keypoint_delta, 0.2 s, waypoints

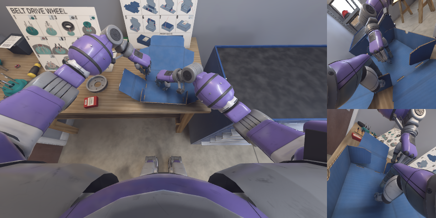R -12 515 372, -16 98 9, -85 -19 49, 10, tips 20 29 124, 15 64 125, 6 44 74, -10 40 66. L -101 473 432, 1 99 10, -100 0 9, 0, tips 14 -42 122, 17 -54 123, 7 -45 62, -10 -43 56. Base. Head 0 66. Camera 536, 0 91 41, 100 0 0

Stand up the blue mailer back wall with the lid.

R504520497529506483476496513t492470500i500500500m500501499r500500500 L497517473500500505500500504t505477489i505524487m500500500r500501501 B500500500
